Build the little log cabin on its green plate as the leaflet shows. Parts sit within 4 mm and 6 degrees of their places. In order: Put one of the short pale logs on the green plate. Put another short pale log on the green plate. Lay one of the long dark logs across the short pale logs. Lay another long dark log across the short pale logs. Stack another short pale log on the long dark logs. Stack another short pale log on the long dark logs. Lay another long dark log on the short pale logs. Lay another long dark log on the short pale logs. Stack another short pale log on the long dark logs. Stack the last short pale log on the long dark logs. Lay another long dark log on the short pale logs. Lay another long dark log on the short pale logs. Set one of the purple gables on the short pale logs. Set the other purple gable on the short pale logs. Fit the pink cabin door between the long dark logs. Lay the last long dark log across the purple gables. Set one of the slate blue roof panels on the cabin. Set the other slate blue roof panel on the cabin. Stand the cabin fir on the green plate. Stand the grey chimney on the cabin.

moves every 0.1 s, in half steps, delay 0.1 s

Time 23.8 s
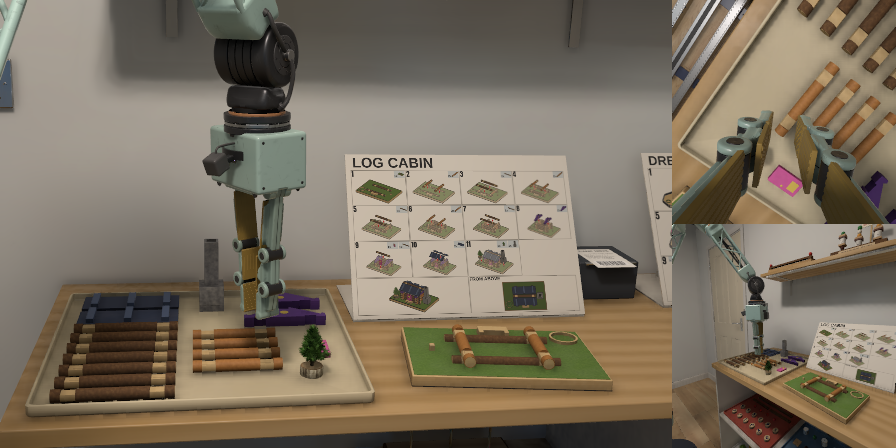C515 R469601538502600501442501581026e431427468

R386510468497540506500
R386514468500540506500
R388520466500540506500
R389528468500534506500
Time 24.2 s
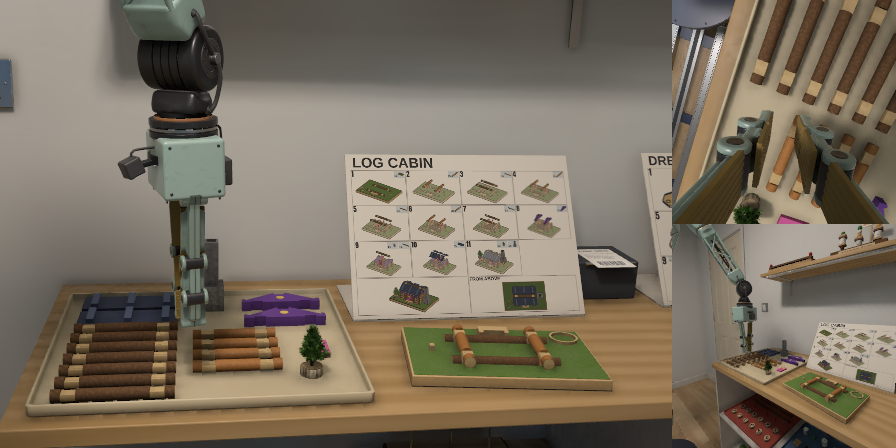C515 R446604531502600501468500595026e420424464

R399538471497524506500
R430542480497514506500
R464540489
R486530495
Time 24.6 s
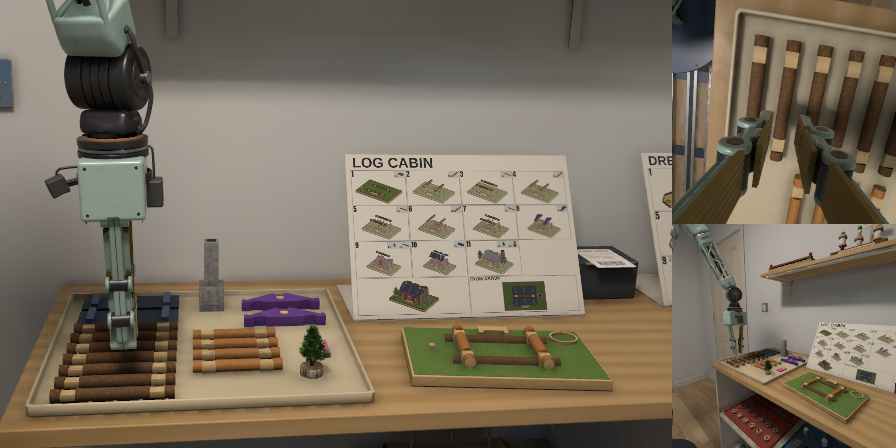C515 R428611526502600500483500599026e414425469

R493518499
hold
hold
hold
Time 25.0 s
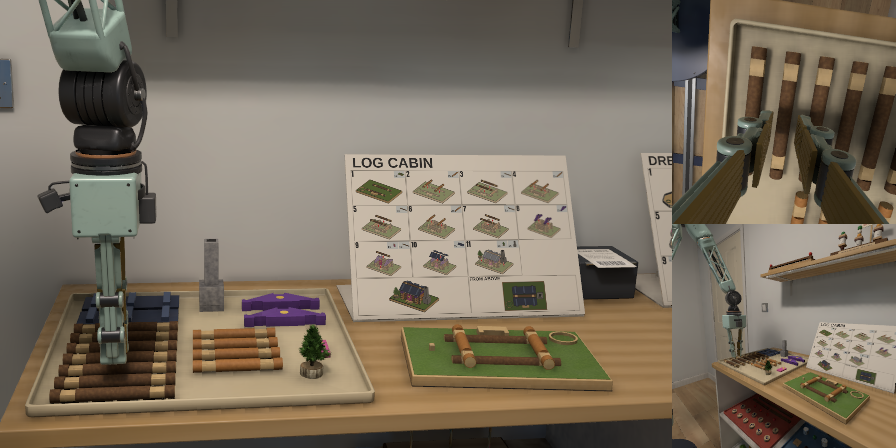C515 R427614526500600500483500599026e415426471

R500522500
R500542500500502500500
R499552501
R499542499
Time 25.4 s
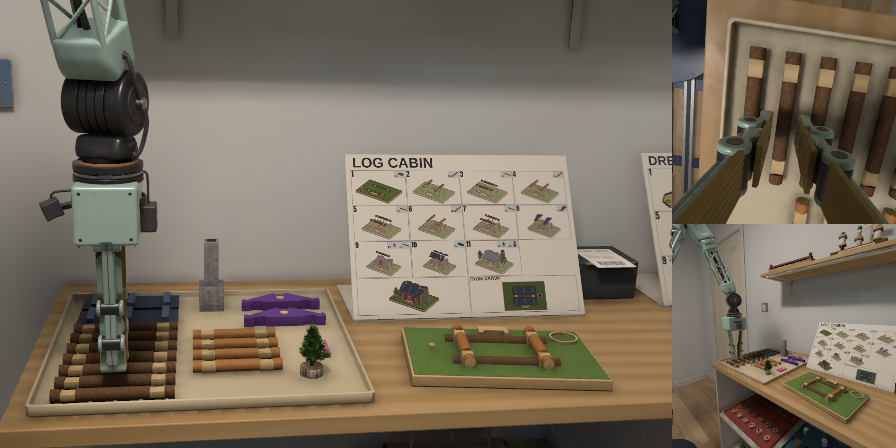C515 R427620526500600500484500599026e417429478

R500526500
hold
hold
R500498500500500500484
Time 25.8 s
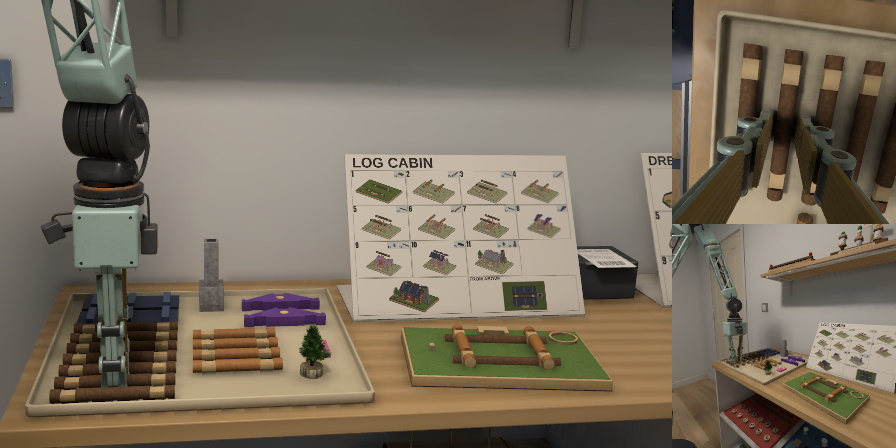C515 R427624526500600500484500599026e417431481

R500500500
hold
hold
hold
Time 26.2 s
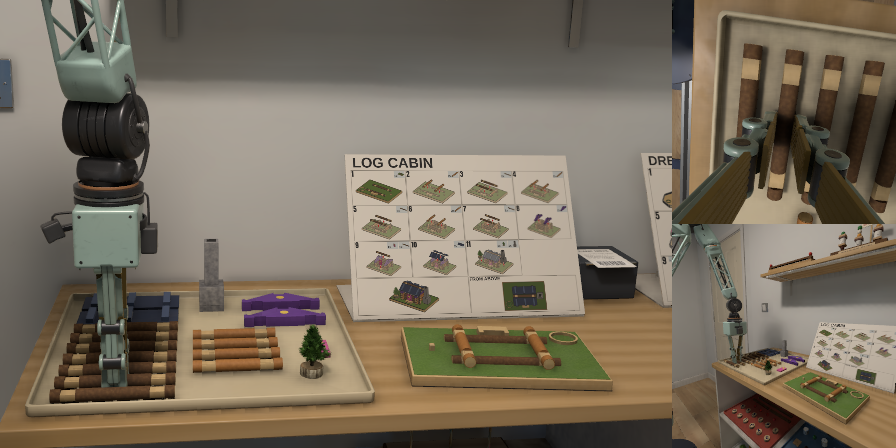C515 R427624526500600500484500599017e417431481

hold
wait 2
R500482500
R506464500
R534450493
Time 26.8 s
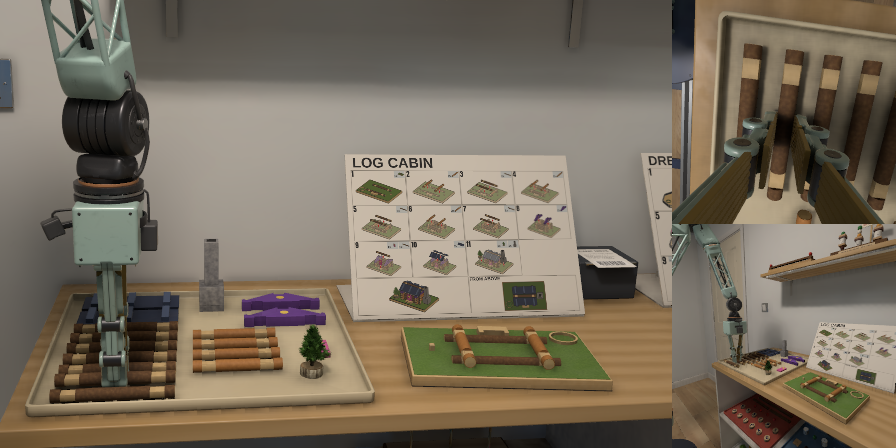C515 R427620526500600500484500599017e417429478

R567454488
R596466486
R610480491500502500500
R617490495498504496500
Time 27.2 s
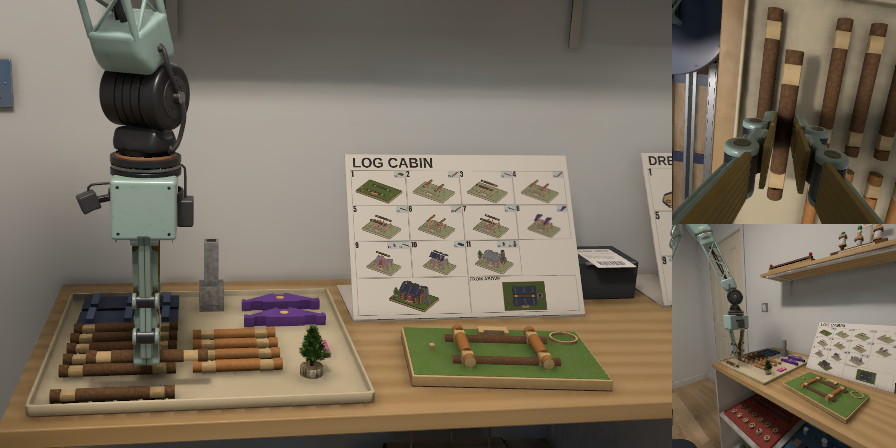C515 R445613524497600501484499599017e426426468

R617494498498506496500
R616496502
R616498505498504493500
R615498509498504493500
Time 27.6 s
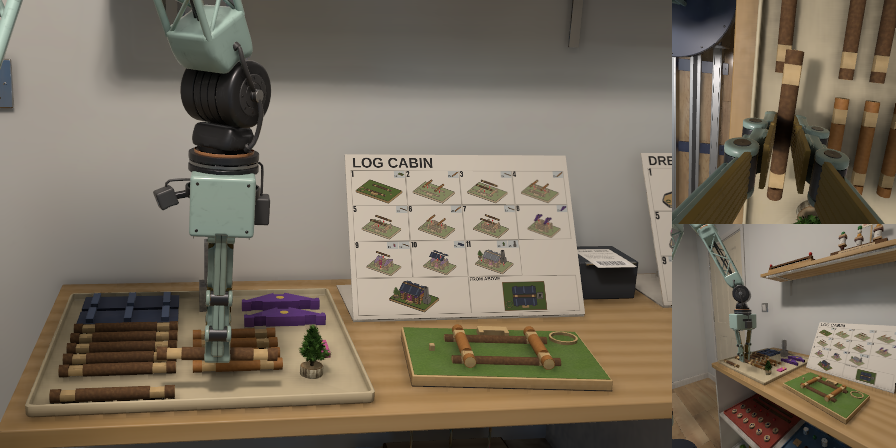C515 R468612524497600501487499599017e438428468

R615500512498504493500
R616498515500504494500
R616500518500504494500
R617500519500504494500
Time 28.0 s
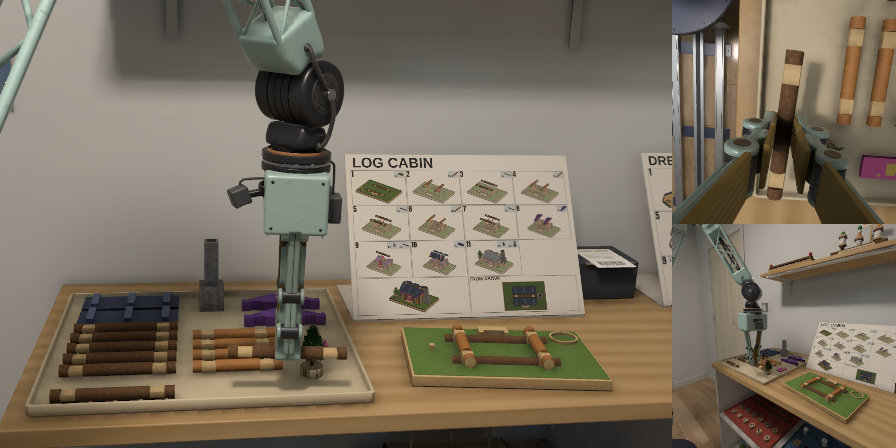C515 R492611527497600500490499599017e450433470

R616500521500504494500
R615500525500504494500
R613500527500504494500
R613502529501504496500
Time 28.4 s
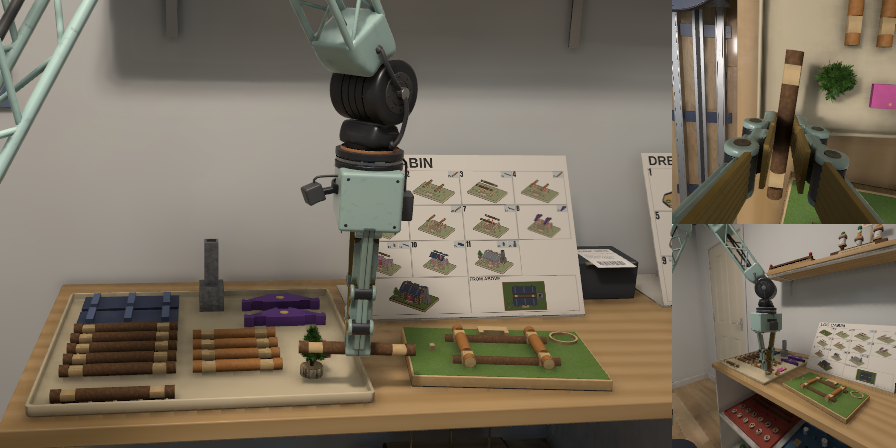C515 R516611531498600499493500600017e463439473

R614500532501504496500
R611502535501504496500
R611502538500504494500
R610504542501504496500
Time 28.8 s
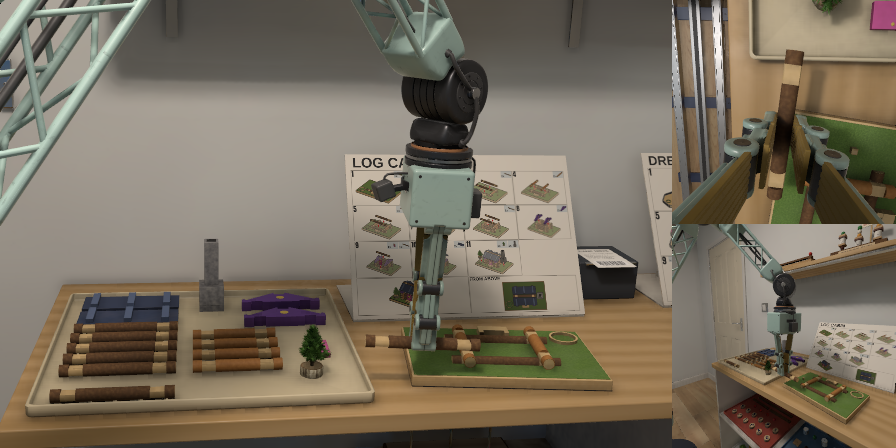C515 R539610538498600499495501600017e476448478

R609506544501504496500
R605508548
R598512550503502494500
R572518540
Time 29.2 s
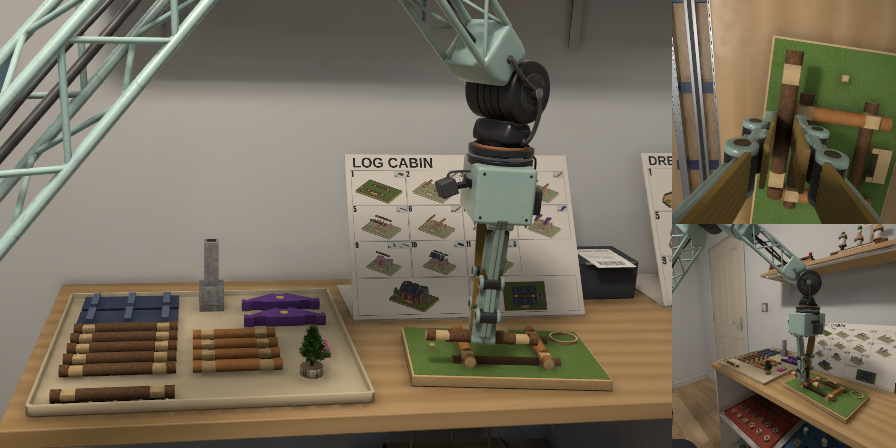C515 R560611548497600499498501600017e489460484

R541524526
R516518515
R508512510
R502504504
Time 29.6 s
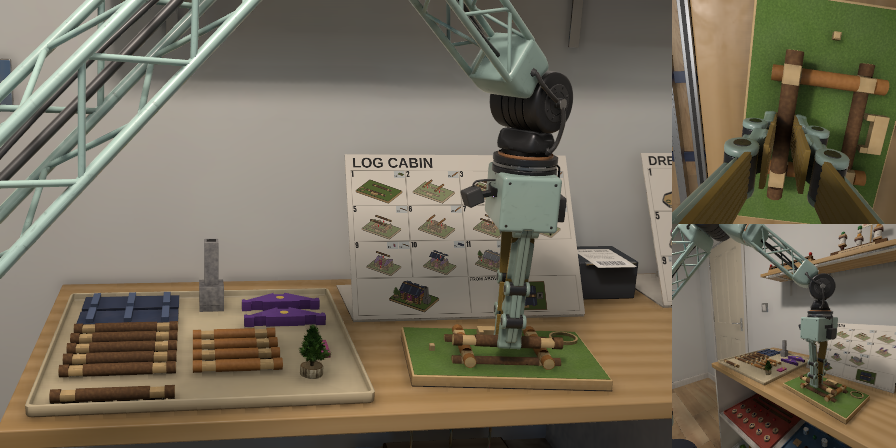C515 R566615551499600500498500600017e492465487

hold
hold
hold
R501510501
R501518501
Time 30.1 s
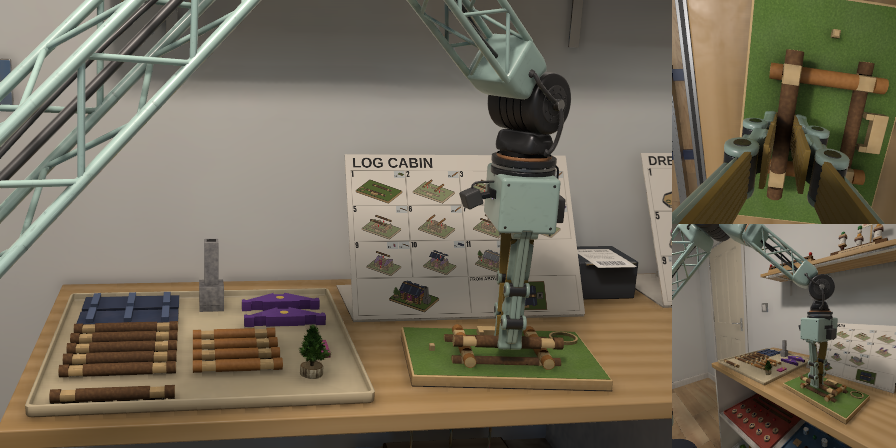C515 R566615551500600500498500600017e492465487

R500522500
R499516499
R500510500
hold
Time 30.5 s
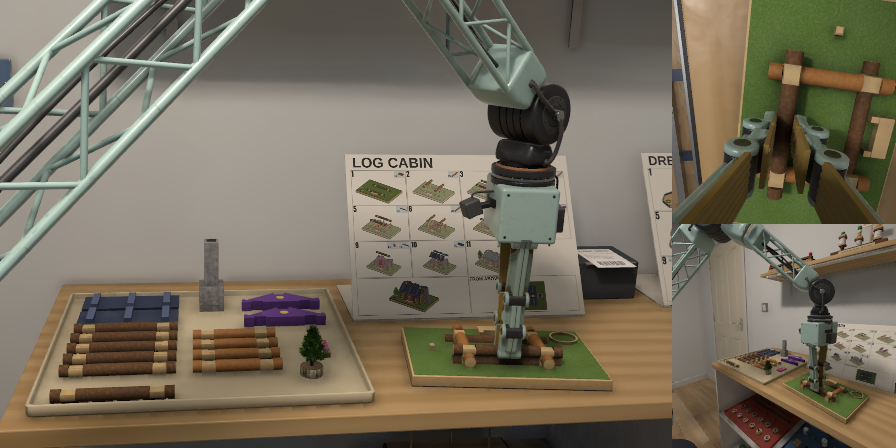C515 R566619551500600500498500600017e493466488

hold
R500502500500500500510
R500502500500500500509
hold
hold
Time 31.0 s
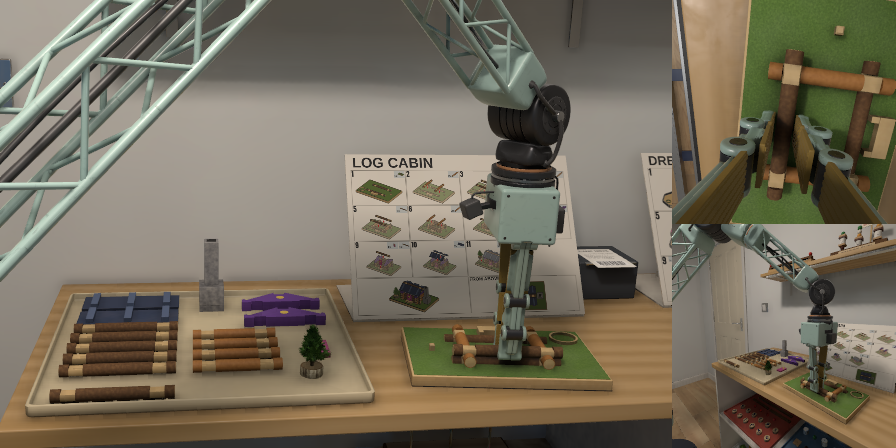C515 R566619551500600500498500600027e494466488

hold
hold
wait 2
R500482500
R494462500
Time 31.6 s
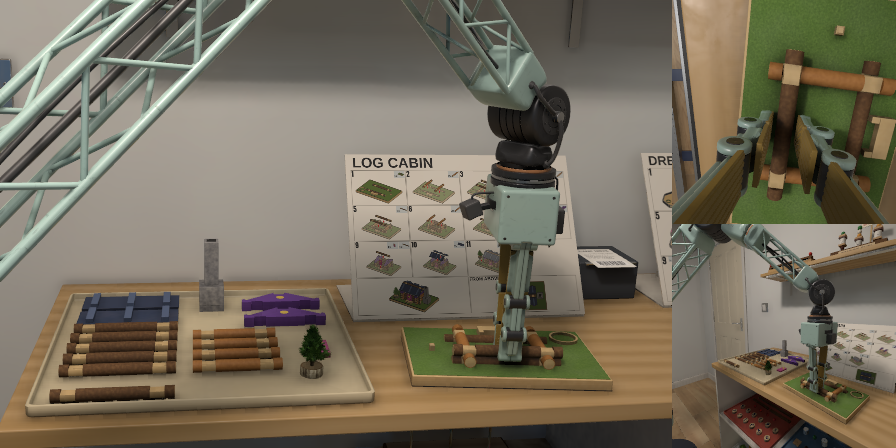C515 R566618551500600500498500600026e493466488

R470440497
R443434495500498500500
R415442490
R397460488499498501500
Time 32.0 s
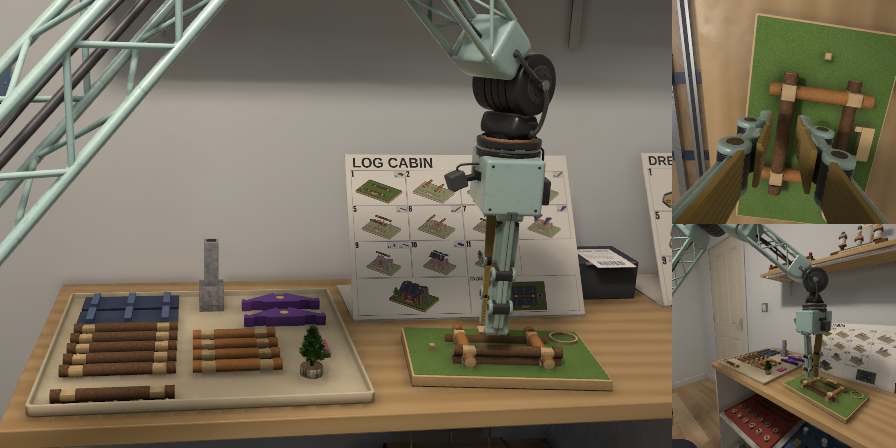C515 R556605550501600501497499600026e483455483

R386476486499496501500
R383482486
R383486486499496504500
R383490486499496504500
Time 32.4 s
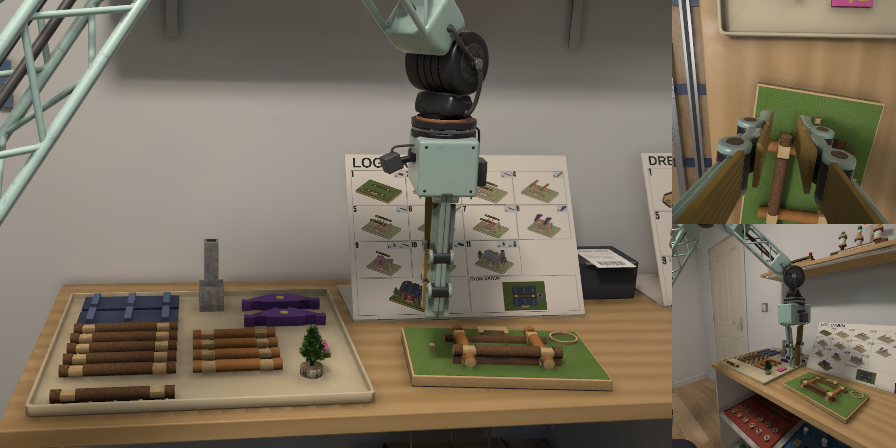C515 R532601548502600501495499600026e468444479

R383494486499496504500
R382494488499496504500
R385496488496496504500
R383498486
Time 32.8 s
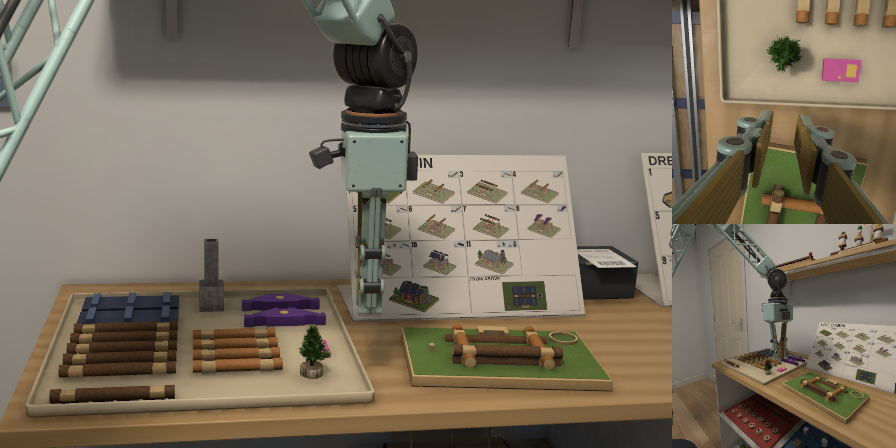C515 R508600545502600501492499600026e453436475

R382500488499496504500
R383500486
R383502486499496504500
R383504486499496504500
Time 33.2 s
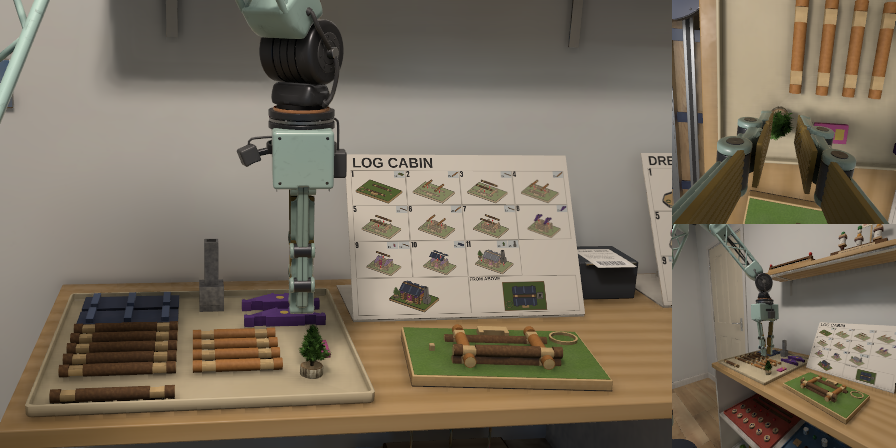C515 R484600542502600501489500599026e440430472

R382506488499496504500
R382506488499496504500
R383510489497496506500
R385512488499496507500
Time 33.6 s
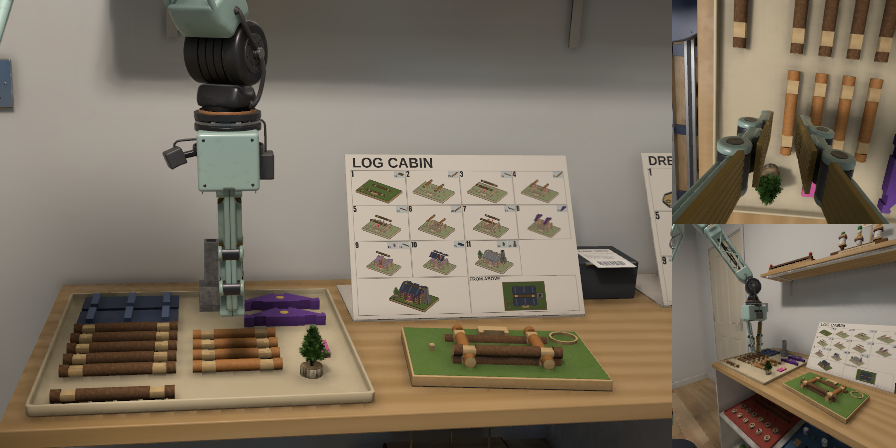C515 R459601539502600500486500599026e428427469

R385516488500496506500
R383520486500496506500
R387530488
R399540490499498504500
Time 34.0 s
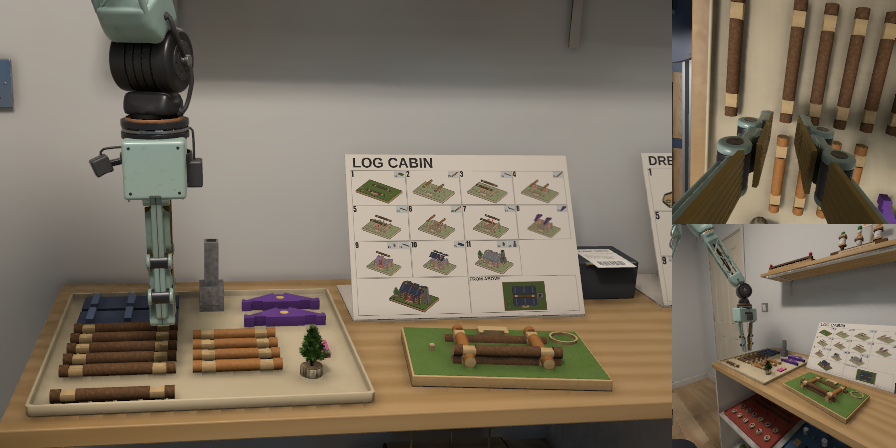C515 R436606537502600500484500599026e417425469

R429542492
R463540496
R487528499
R494518500500500506500
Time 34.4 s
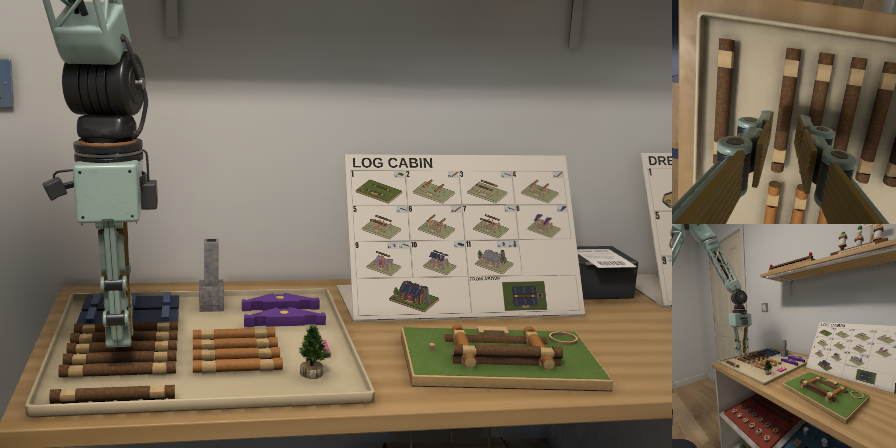C515 R426613536502600500483501599026e414428476

R497508500
hold
hold
hold
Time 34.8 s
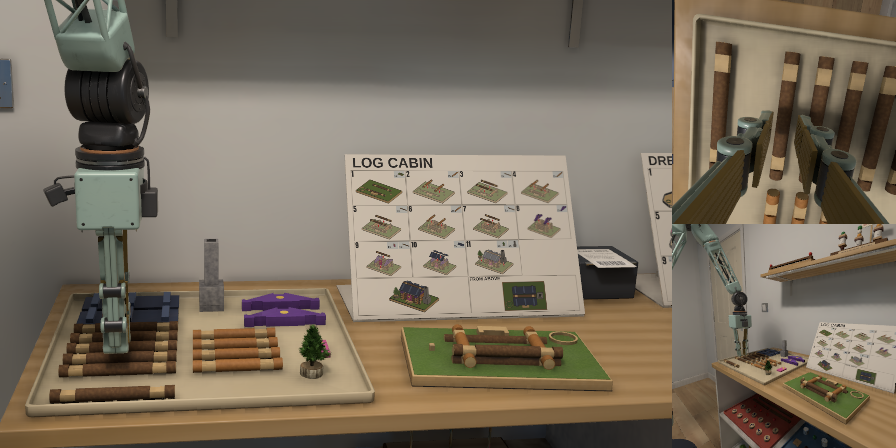C515 R425614536500600500483500599026e414428477

hold
hold
R500520500
R500540500
R500552500
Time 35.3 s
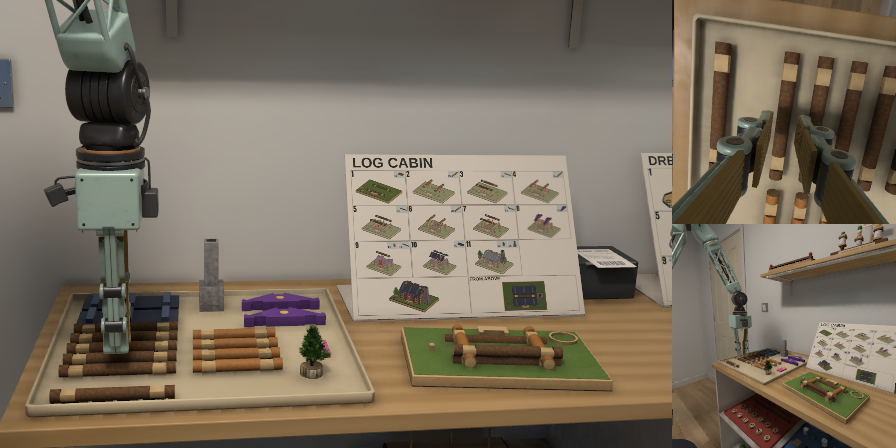C515 R425617535500600500483500599026e415430480

R500542500
R500526500
hold
hold
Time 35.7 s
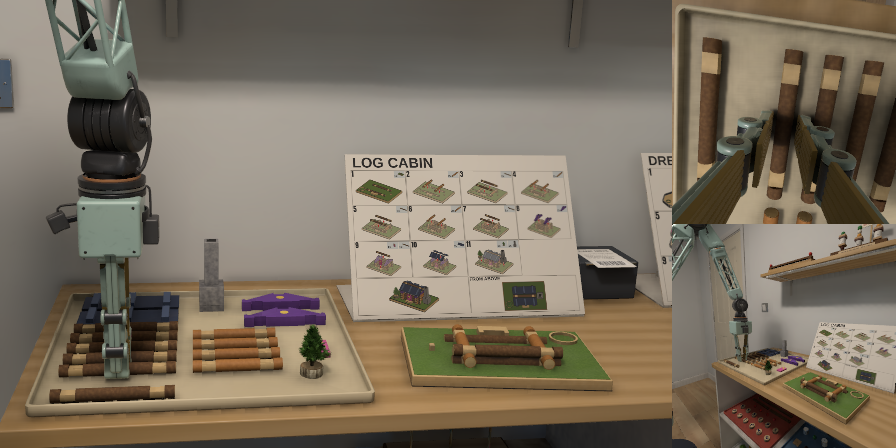C515 R425625536500600500483500599026e416433486

R500498500500500500484
hold
hold
hold
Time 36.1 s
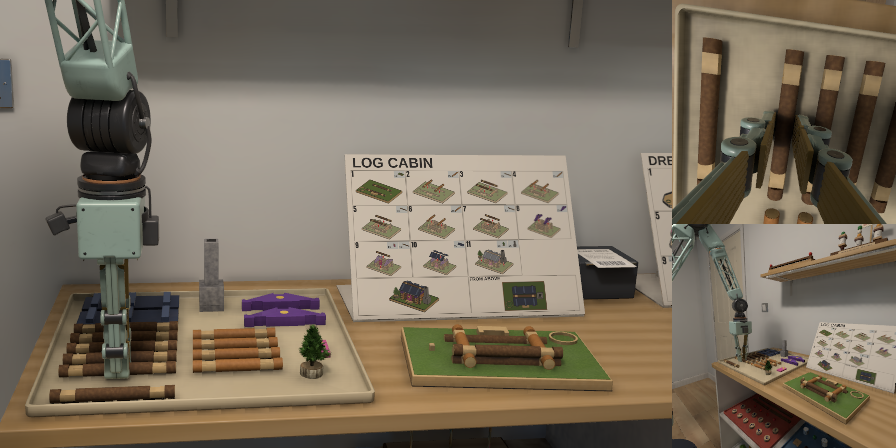C515 R425624535500600500483500599017e416433486

hold
hold
R500482500
R504462504
R532450518
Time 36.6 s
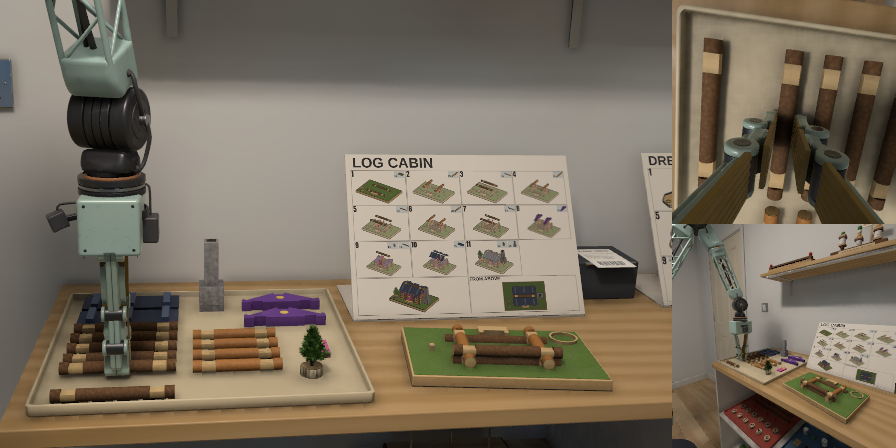C515 R425620536500600500483500599017e416431482

R563454535
R589466545499502501500
R602480548
R610492548500504497500
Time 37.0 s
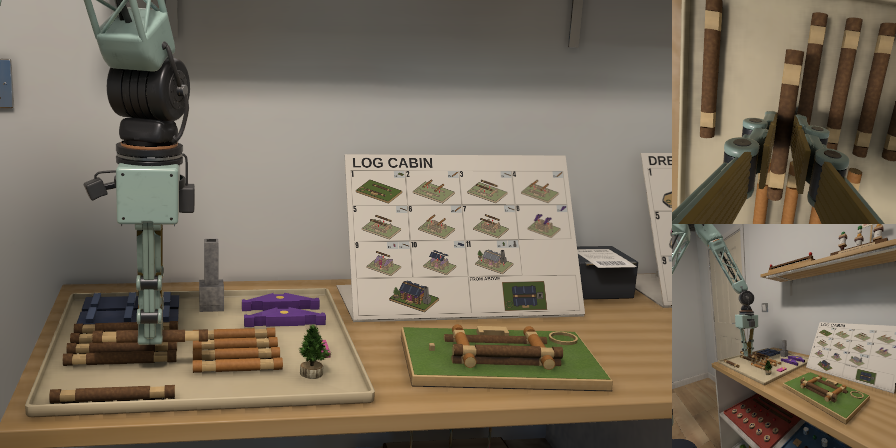C515 R441613544498600499484500599017e424431480

R610494545501504496500
R610496542503504494500
R613498539503504494500
R614498538501504496500
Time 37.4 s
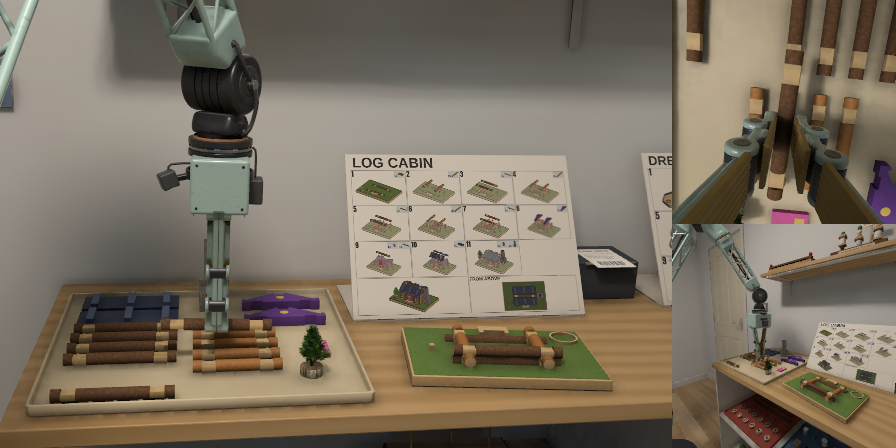C515 R464612553498600500487500599017e436435485

R614498538501504496500
R614498535501504496500
R614500532501504496500
R615500531501504496500
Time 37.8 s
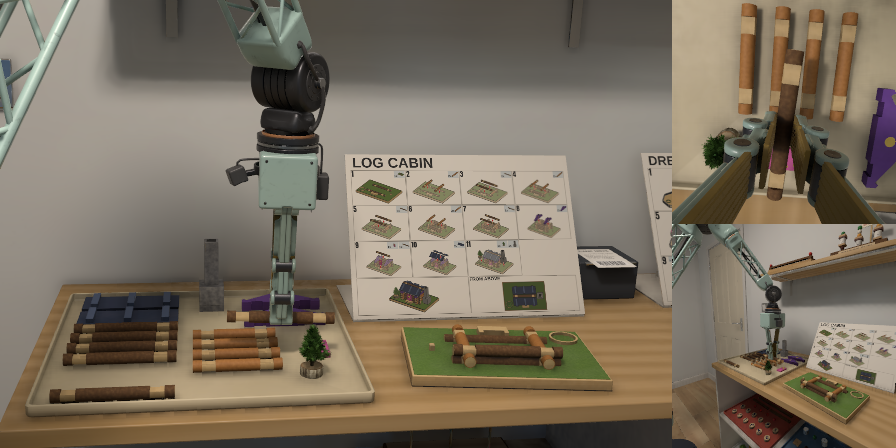C515 R487611560498600499489500599017e448442489

R615500531501504496500
R616500529501504496500
R616500526501504496500
R617502525501504496500
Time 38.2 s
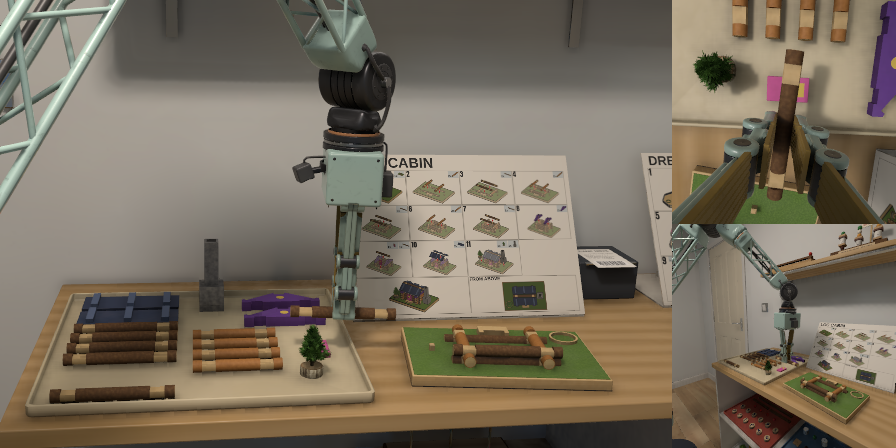C515 R511610566498600499492501600017e461449493

R616502524501504496500
R617502522501504496500
R617502519503504494500
R618502518503504494500
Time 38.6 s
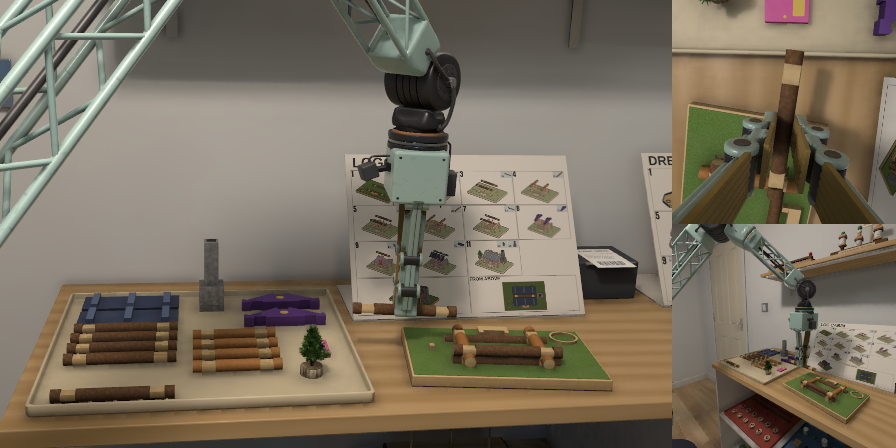C515 R535610570498600499495501600017e475459496

R618504515501504496500
R617508511
R611512505503502497500
R581518503
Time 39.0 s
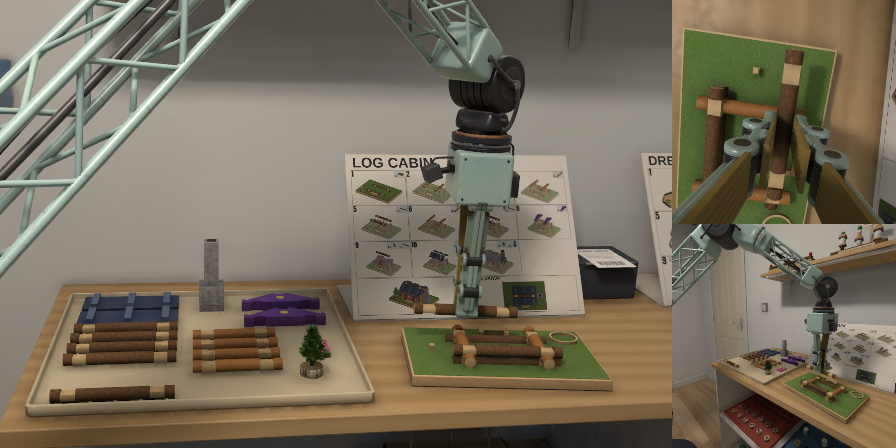C515 R559611572498600499497501600017e489470498

R548522500
R524520500
R511512499
R504506501
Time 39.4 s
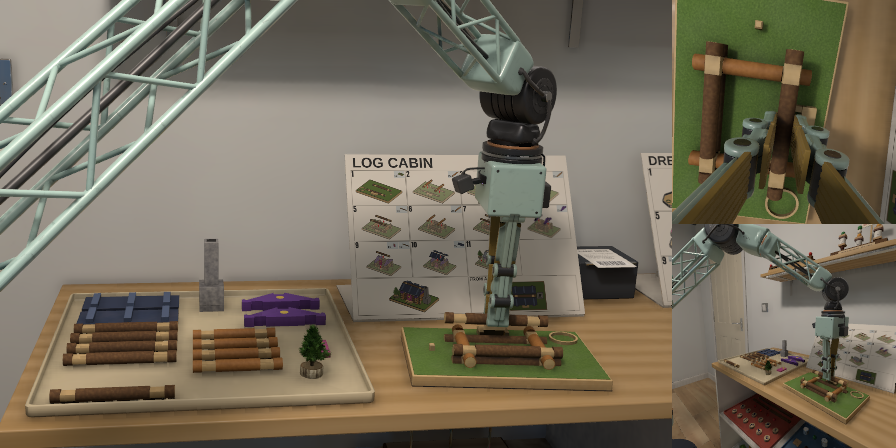C515 R566615572499600500497500600017e493474499

hold
R500500500
hold
R500502500
R500508500
R500516500503500500500
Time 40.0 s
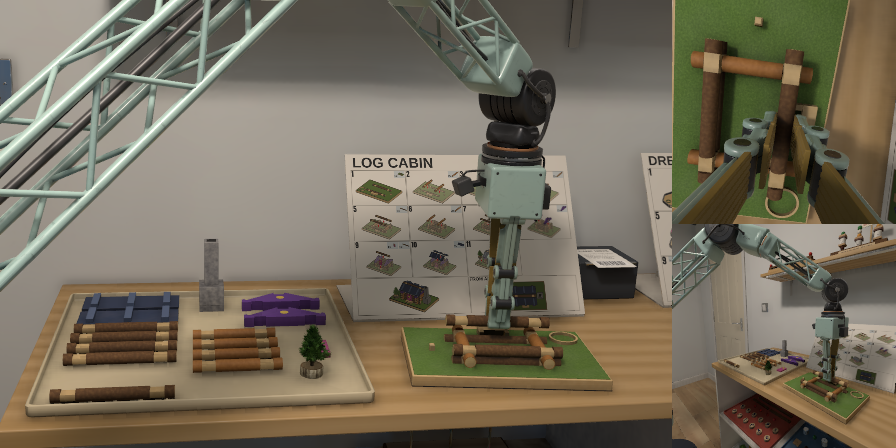C515 R566615572500600500497500600017e493475499

R499520499
R499516499
R500508500
hold
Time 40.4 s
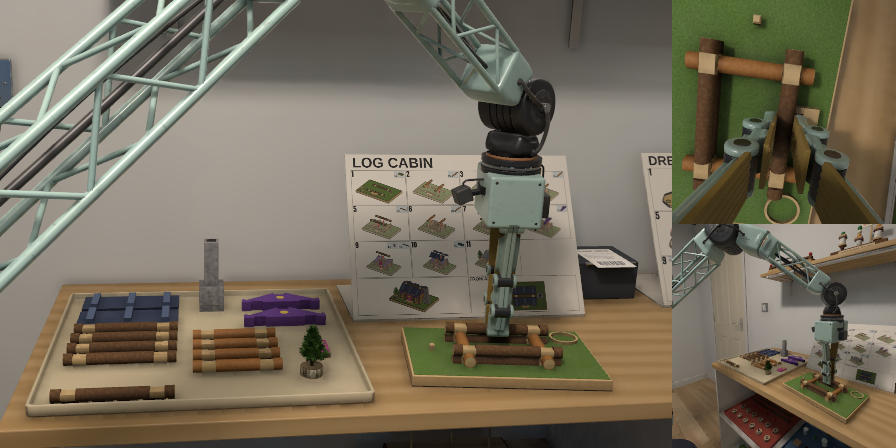C515 R566619572500600502497498600017e493475499

hold
R500502500500500500510
R500502500500500500509
hold
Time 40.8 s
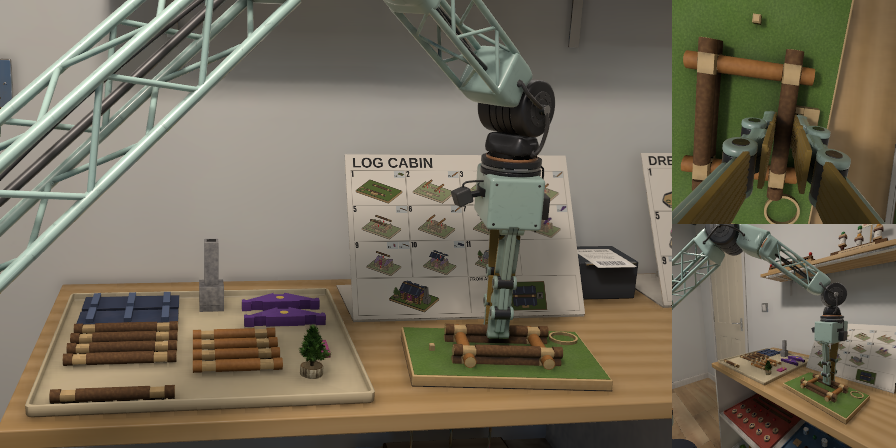C515 R566619572500600501497499600027e493475499

hold
hold
hold
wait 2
R500480500
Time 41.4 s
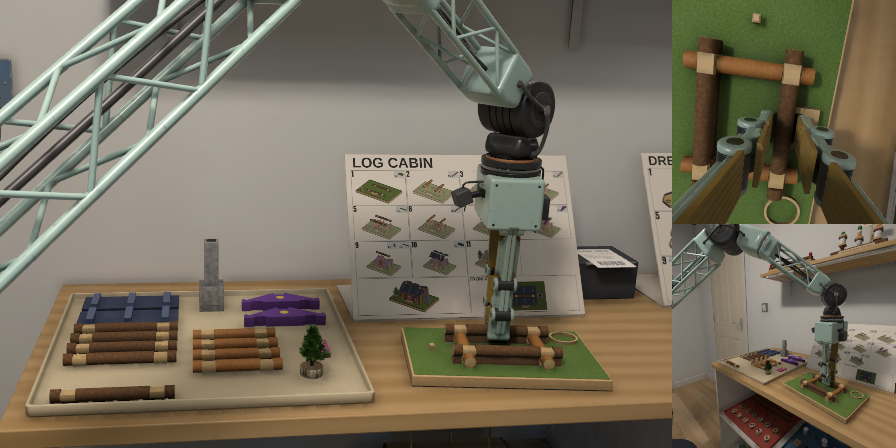C515 R566619572500600501497499600026e493475499

R496460499
R477436493
R451430486
R422438476499498501500
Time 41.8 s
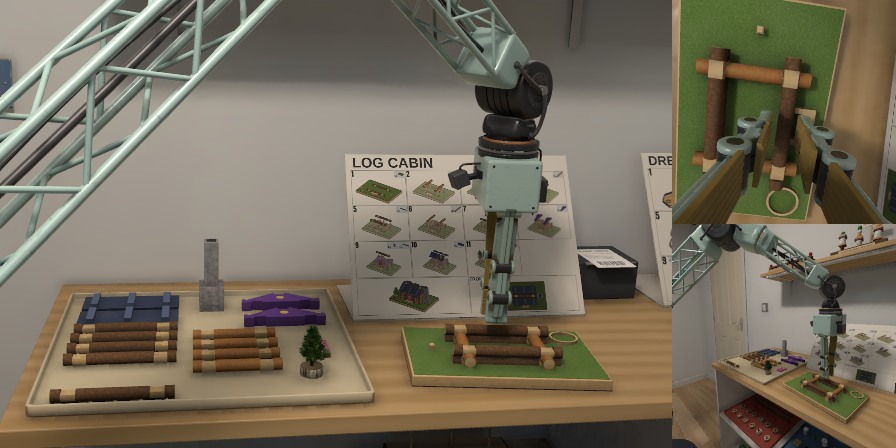C515 R561608571500600502497498600026e488467495

R403456470497496500500
R392476468497494500500
R386480468499494501500
R388488466497494503500
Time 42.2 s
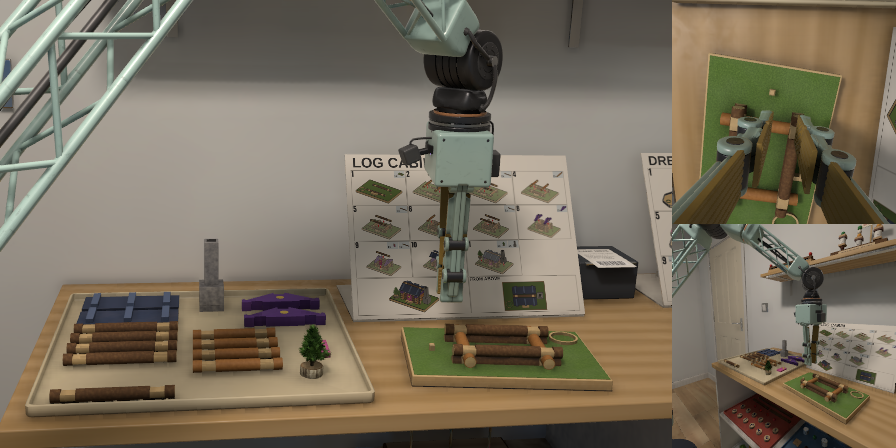C515 R540601564502600502494498600026e473452488

R388492466
R388496466496496504500
R388498466496494504500
R388502466
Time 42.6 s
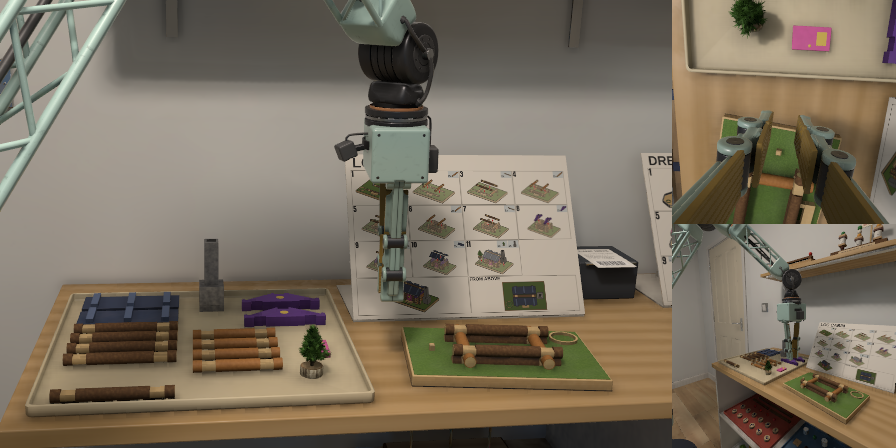C515 R516600557502600501490499600026e459442483

R388504466499496504500
R388506466499494504500
R388510466497494503500
R389516468496494504500
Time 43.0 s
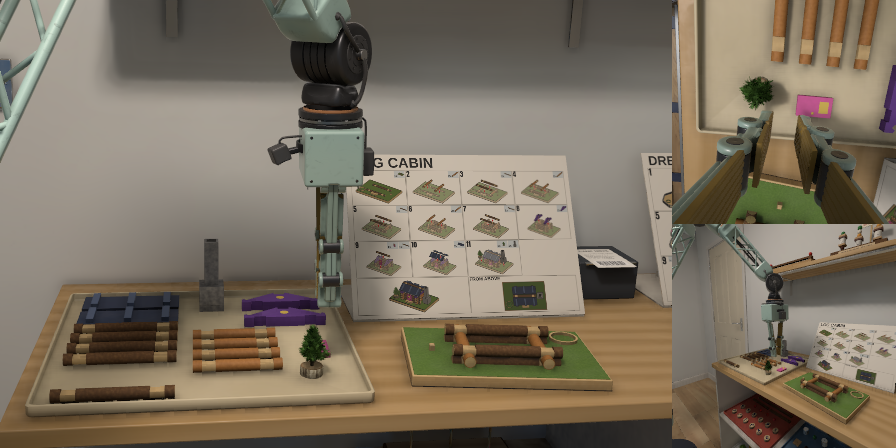C515 R493601550502600501487499599026e446435477

R389522468
R395532470499496504500
R404542473499496504500
R437548481
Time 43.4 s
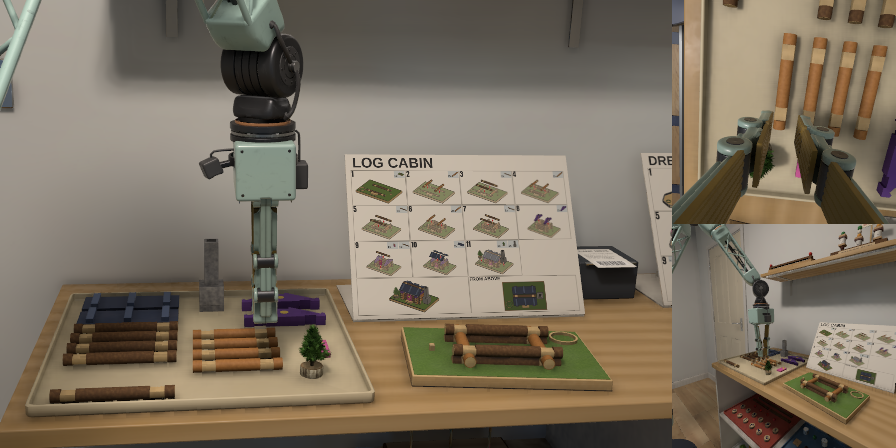C515 R472607544502600501484500599026e436431476

R468542490
R490530496
R494518500
R497508500
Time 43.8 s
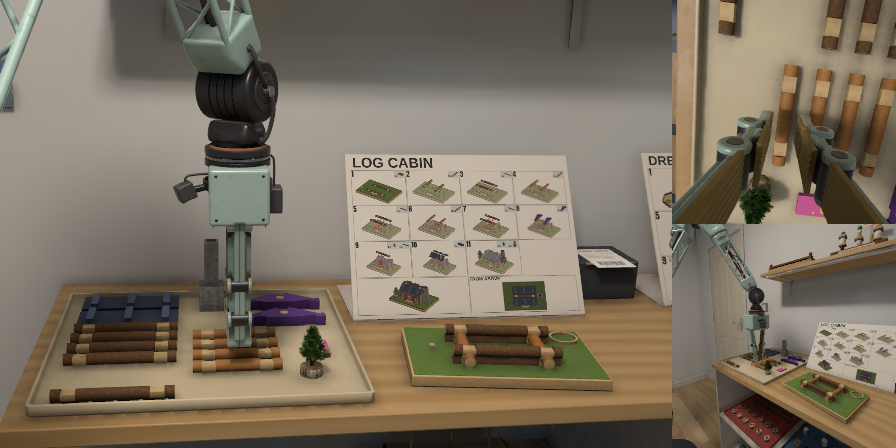C515 R467614543500600500483500599026e437433480

hold
hold
hold
R500520500
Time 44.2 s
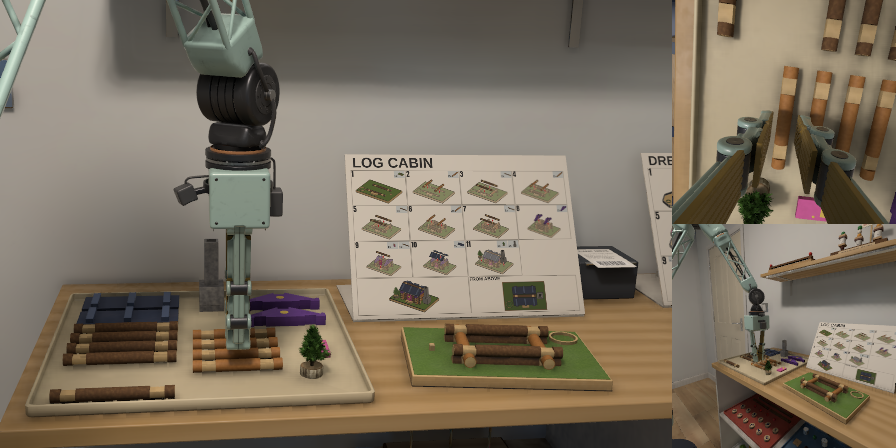C515 R467614543500600500484500599026e437434481

R500540500
R501552501
R500544500
R501526501
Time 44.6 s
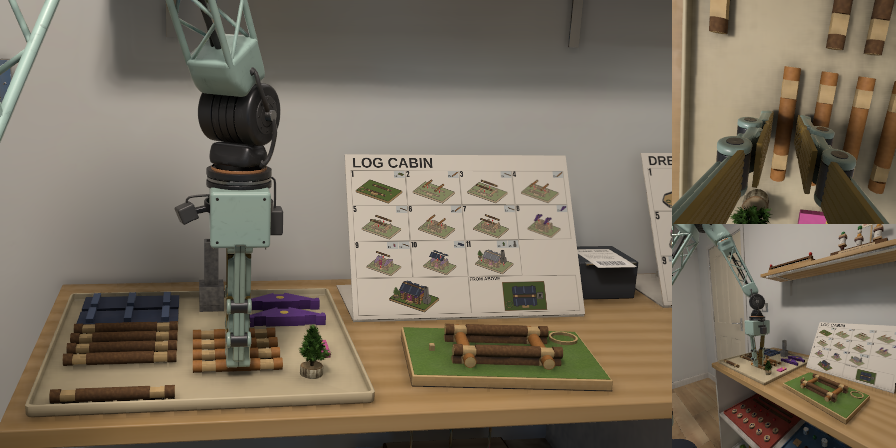C515 R467623543500600500484500599026e440438487

hold
R500498500
R499498501500500500484
hold
